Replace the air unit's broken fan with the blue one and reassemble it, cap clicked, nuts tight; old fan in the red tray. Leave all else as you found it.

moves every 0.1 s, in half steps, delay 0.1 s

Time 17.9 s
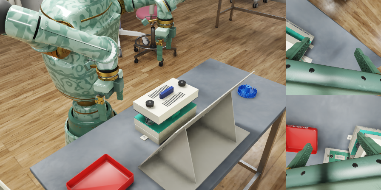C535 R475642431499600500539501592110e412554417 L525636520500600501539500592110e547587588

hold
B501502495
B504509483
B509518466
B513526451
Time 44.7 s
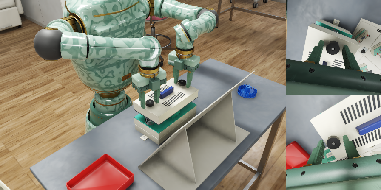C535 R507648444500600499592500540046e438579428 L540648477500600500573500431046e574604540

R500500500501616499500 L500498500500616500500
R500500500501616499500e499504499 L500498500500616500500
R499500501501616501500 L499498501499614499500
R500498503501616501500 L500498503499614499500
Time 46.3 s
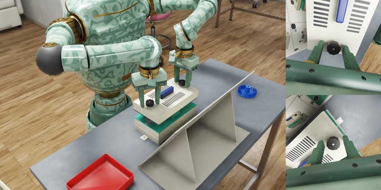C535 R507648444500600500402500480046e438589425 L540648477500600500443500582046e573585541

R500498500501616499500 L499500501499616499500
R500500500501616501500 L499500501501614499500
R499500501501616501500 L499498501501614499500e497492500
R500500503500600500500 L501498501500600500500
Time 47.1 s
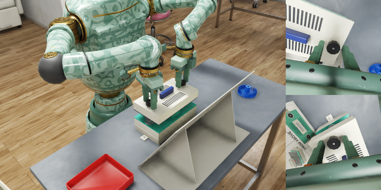C535 R507648444500600500455500589032e438597425 L540648477499600500565500576031e572581541

R501500499500500500490 L500500500500500500490
R501500499500474500490 L500500500500474500490
R501498499500430500490 L500500500500430500490
R501498499499396499500 L500500500500396500500
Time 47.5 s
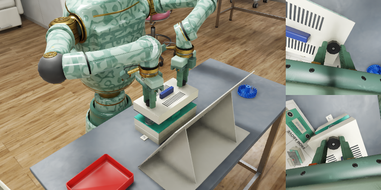C535 R507648444500600500445500584030e438597425 L540648477500600500555500584030e572581541

R500498500499384499500 L500500500500386500500
R500500500499382499500 L500500500500384500500
R500500500499382499500 L500500500500384503500
R500500500499384499500 L500500500500384503500
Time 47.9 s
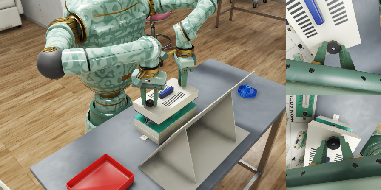C535 R507648444500600500401500516030e437593425 L540648478500600500476500597030e572583541

R500500500499384499500 L499500499500384500500e504522499
R500500500499384499500 L499500499500384500500
R499500501499384499500 L500500497500384500500
R499500501499384499500 L500500497499384501500
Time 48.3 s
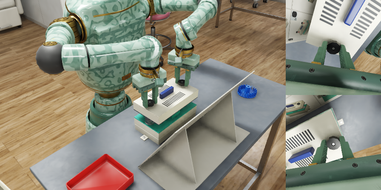C535 R507648444499600500422500437030e438589426 L540648478500600500412500547030e573587541

R499500501499384499500 L500500497499384501500
R497500500500384500500 L500500497499384501500
R497500500500384500500 L500500497499384501500
R497500500499386499500e498478504 L500500497499384501500
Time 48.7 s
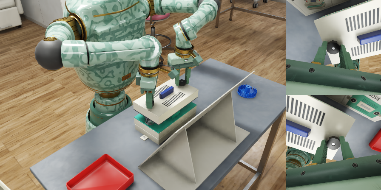C535 R507648444500600500495500400030e438586426 L540648478500600500406500466030e574590541

R499500499499386499500 L501500499499384501500
R499500499497384500500 L501500499499384501500
R497500497497384500500 L501500499499384501500
R497500497497384500500 L501500499499384501500
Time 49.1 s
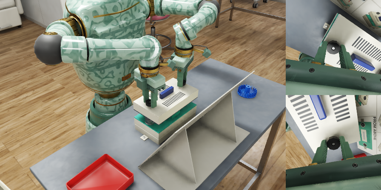C535 R507648444500600500571500429030e438582427 L540648477500600500462500407030e574594541

R497500497497384500500 L501502499499384501500
R497500497499384499500 L501502499499384501500
R500500497499386499500 L501502499499384501500e499536499
R500500497499386499500 L501502499500384500500
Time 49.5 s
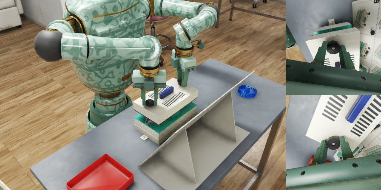C535 R507648444499600501600501505030e438580428 L540648477500600500544500410030e574599540

R500500497499384499500 L500502500500384500500
R500500497499398499500 L500502500499400501500
R500500497499426499500 L500502500500426503500
R500500497499456499500 L500502500500456500500
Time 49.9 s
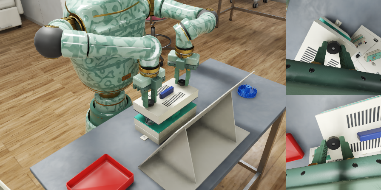C535 R507648444499600500569501573030e439577428 L540648477500600500594500465030e574605540

L500502500500482500500
R501500499500496497500
L500502500500500500500
hold
R501500499499500499515 L500502500500500500516
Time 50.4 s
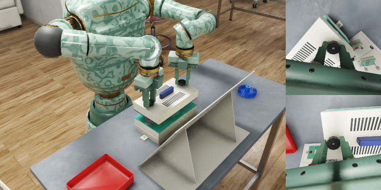C535 R507648444499600500559500581030e439577428 L540648477500600500598500478030e574606540

hold
hold
hold
R499498501501526499500 L499498501500526500500
